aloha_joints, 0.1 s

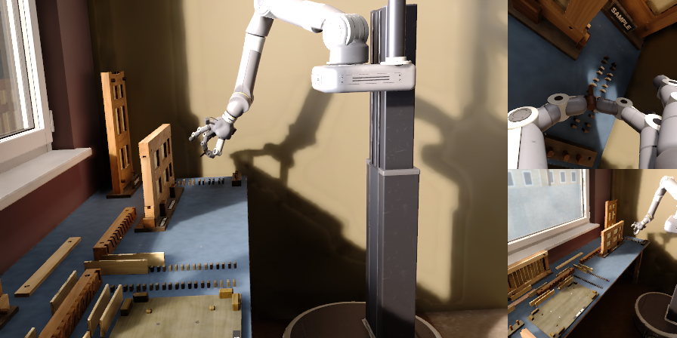R joints 53 64 7 100 -34 -25 55, 572 -425 158, 59 -19 -79, 37 -80 47, 10, tips 0 -19 157, 30 95 176, 0 14 159, -30 95 176. Torso joints 983. Base. Camera 423 1704 529, -2 -98 -21, -100 3 -4
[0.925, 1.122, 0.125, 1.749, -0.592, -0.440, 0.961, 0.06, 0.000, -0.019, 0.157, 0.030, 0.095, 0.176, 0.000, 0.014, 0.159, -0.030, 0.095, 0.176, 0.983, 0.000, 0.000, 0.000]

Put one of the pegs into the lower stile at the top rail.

[0.997, 1.188, 0.199, 1.748, -0.544, -0.570, 1.008, 0.00, 0.000, -0.014, 0.155, 0.030, 0.095, 0.176, 0.000, 0.004, 0.155, -0.030, 0.095, 0.176, 0.983, 0.000, 0.000, 0.001]
